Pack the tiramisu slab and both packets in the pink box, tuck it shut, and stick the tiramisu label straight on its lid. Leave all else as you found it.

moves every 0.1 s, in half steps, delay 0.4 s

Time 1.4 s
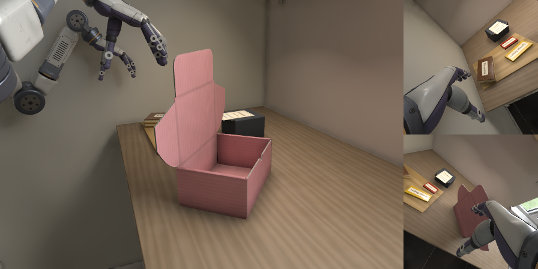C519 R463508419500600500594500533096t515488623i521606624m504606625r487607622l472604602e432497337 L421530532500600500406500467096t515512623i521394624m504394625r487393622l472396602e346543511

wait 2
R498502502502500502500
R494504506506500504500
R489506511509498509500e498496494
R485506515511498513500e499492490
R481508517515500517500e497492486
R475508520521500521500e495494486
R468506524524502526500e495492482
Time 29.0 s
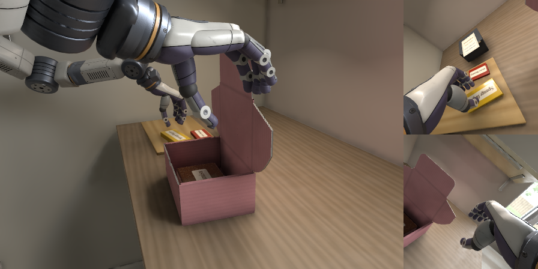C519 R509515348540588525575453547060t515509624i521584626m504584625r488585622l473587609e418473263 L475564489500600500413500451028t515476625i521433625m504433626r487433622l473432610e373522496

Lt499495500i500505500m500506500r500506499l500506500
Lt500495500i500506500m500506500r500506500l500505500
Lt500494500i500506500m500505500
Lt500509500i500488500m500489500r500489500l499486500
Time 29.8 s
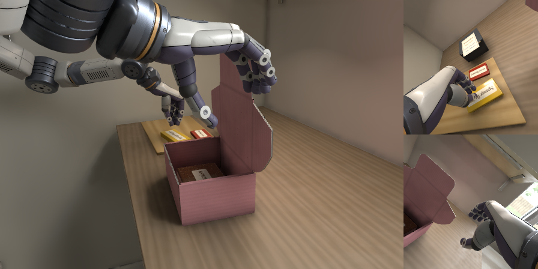C519 R509515348540588525575453547060t515509624i521584626m504584625r488585622l473587609e418473263 L475564489500600500413500451001t515463625i521446626m504448626r487448622l472446610e373522496

Lm500493499
hold
hold
hold
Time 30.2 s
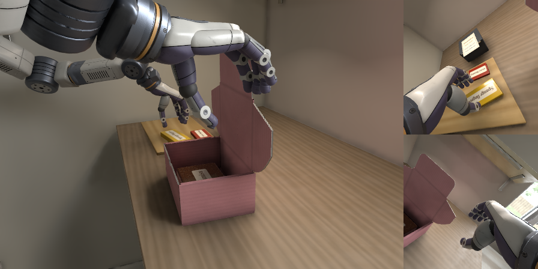C519 R509515348540588525575453547060t515509624i521584626m504584625r488585622l473587609e418473263 L475564489500600500413500451058t515491624i521416626m504419626r487417622l472415610e373522496

hold
L500506500
L500522500
L500536500
L500544500500498500500
L500542500
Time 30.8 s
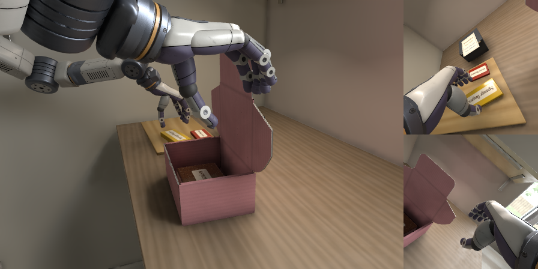C519 R509515348540588525575453547060t515509624i521584626m504584625r488585622l473587609e418473263 L475564489500600500413500451067t515494624i521413625m504412625r487412621l473412609e373522496

L498540498
L498530498
L500516500
hold
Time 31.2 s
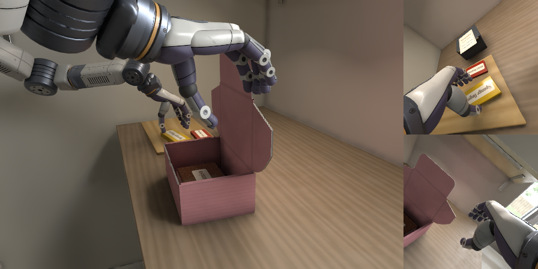C519 R509515348540588525575453547060t515509624i521584626m504584625r488585622l473587609e418473263 L475569489500600500413500450067t515494624i521413625m504412625r487412621l473412609e372524494

hold
Lt500498500i500502500m500502500r500502500l499498499
hold
Lt500493500i500505500m500505500r500505500l500503500
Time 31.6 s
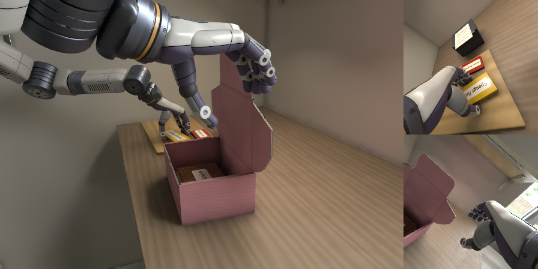C519 R509515348540588525575453547060t515509624i521584626m504584625r488585622l473587609e418473263 L475576489500600500413500450067t515494624i521413625m504412625r487412621l473412609e372526493

Li500505500m500505500r500505500l500502500
Lt500495500i500505500m500505500r500505500l499500499
Lt500495500i500505500m500505500r500505500l499497498
Lt500501500i499500500m500505500r500505500l499496498
Lt500497500i500501500m500499500r500504500l499504498
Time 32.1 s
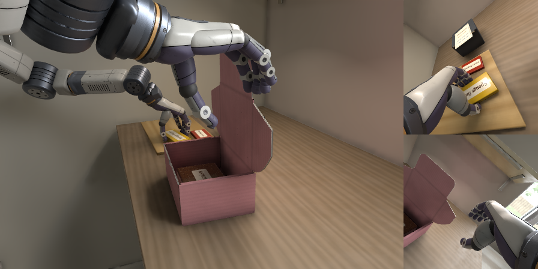C519 R509515348540588525575453547060t515509624i521584626m504584625r488585622l473587609e418473263 L475576489500600500413500450059t515490624i521416625m504416625r487416621l473416611e372526493

Lt500496500r501500500
Lt500494500i500502500m500499500l499504498
Lt500496500m500501500r500501500
Lr500501500
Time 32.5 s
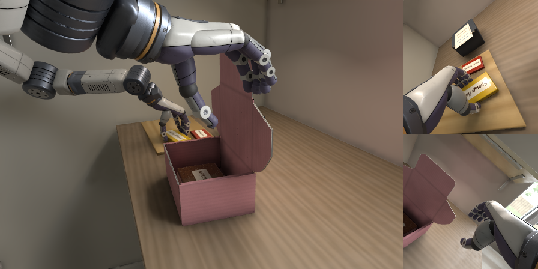C519 R509515348540588525575453547060t515509624i521584626m504584625r488585622l473587609e418473263 L475576489500600500413500450054t515489624i521419625m504421625r487421621l473417611e372526493

hold
L500498500
L500480500
L500458500
L500442500
L500444500
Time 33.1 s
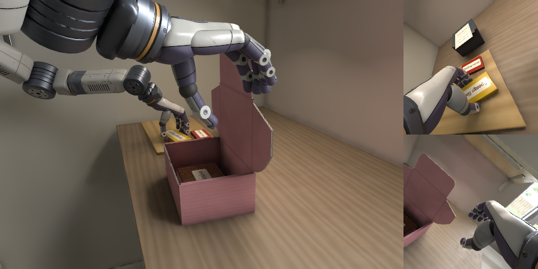C519 R509515348540588525575453547060t515509624i521584626m504584625r488585622l473587609e418473263 L475576489500600500413500450054t515488624i521419625m504419625r488420622l472422609e372526493

L500464498
hold
L500498500
hold
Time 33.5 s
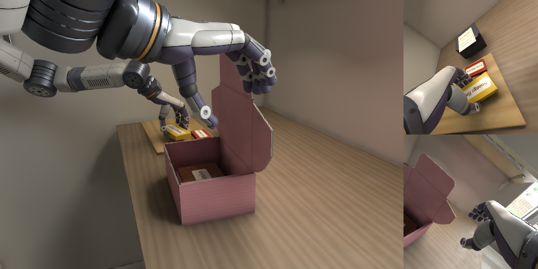C519 R509515348540588525575453547060t515509624i521584626m504584625r488585622l473587609e418473263 L475569489500600500413500450054t515488624i521419625m504419625r488420622l472422609e372524494

hold
L503482482500502500500
L507464458500506500500
L512444433500510500500e529488492
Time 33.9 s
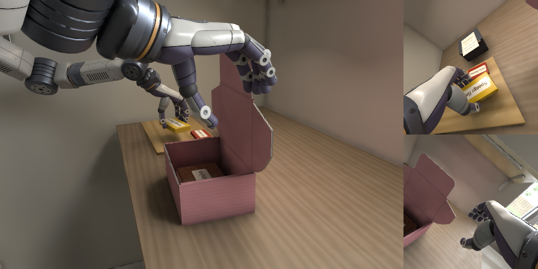C519 R509515348540588525575453547060t515509624i521584626m504584625r488585622l473587609e418473263 L475564488500600500413500450054t515488624i521419625m504419625r488420622l472422609e373523495

L513438417500512500500e537486484
L516442403500514500500e544490475
L517458395500514500500e546496465
L517474389500514500500
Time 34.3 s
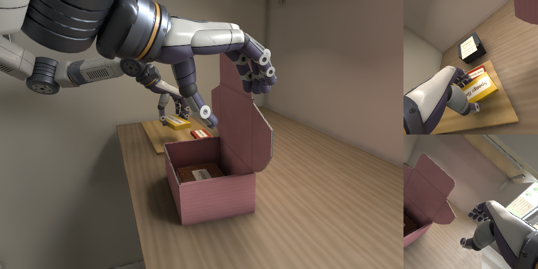C519 R509515348540588525575453547060t515509624i521584626m504584625r488585622l473587609e418473263 L476560484500600500412500452054t515488624i521419625m504419625r488420622l472422609e374523494

L519482389498514500500
L519492389498512502500
L521494387500512500500
L523496387500512500500
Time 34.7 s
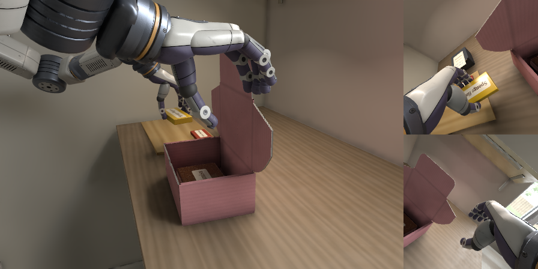C519 R509515348540588525575453547060t515509624i521584626m504584625r488585622l473587609e418473263 L480550464500600501408500460054t515488624i521419625m504419625r488420622l472422609e382521490

L529498388500510500500
L533502390500508500500e549490427
L537506392500508500500e547486425
L541506394e543482421
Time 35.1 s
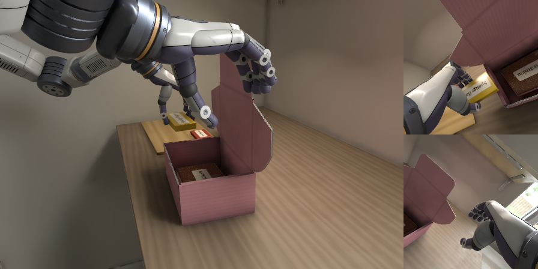C519 R509515348540588525575453547060t515509624i521584626m504584625r488585622l473587609e418473263 L484548442500600500405500468054t515488624i521419625m504419625r488420622l472422609e391522479

L541512398500506500500
L531536420
L520560445
L510576475498500498500
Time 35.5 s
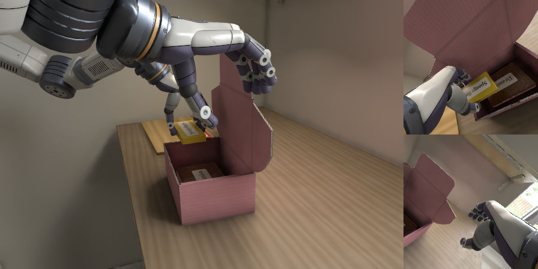C519 R509515348540588525575453547060t515509624i521584626m504584625r488585622l473587609e418473263 L491549420499600500403499474054t515488624i521419625m504419625r488420622l472422609e401520465

L503574492t500497500r500501500
L500560502t500499500i500501500
L498544502t500501500i500499500m500499500r500499500l500499500
L500524500t500503500i500496500m500496500r500496500l500496500
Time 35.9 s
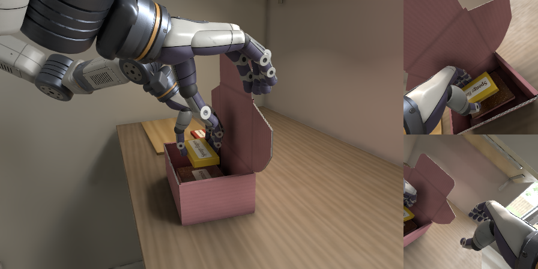C519 R509515348540588525575453547060t515509624i521584626m504584625r488585622l473587609e418473263 L497557405499600500403499476054t515488624i521419625m504419625r488420622l472422609e407519450

Lt500504500i500496500m500496500r500496500l500496500
Lt500503500m500497500r500496500l500496500
Lt500501500l500493500
Ll500495500
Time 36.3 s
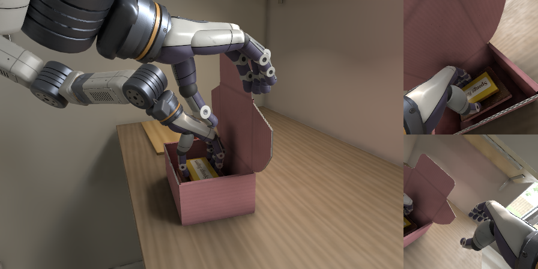C519 R509515348540588525575453547060t515509624i521584626m504584625r488585622l473587609e418473263 L497568405500600500403500476056t515489624i521419625m504419625r488419622l472422609e404523447

hold
hold
L500472500
L500442502t500502500i500497500m500498500r500497500l501500500
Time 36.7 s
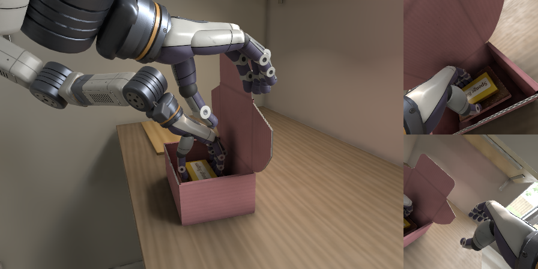C519 R509515348540588525575453547060t515509624i521584626m504584625r488585622l473587609e418473263 L497568405500600500403500476062t515492624i521415625m504415625r488415622l472413609e404523447

L499414512e514472525
L494410530i500498500m500498500
L488436565502500500500
L480478597
L476504617500498498500
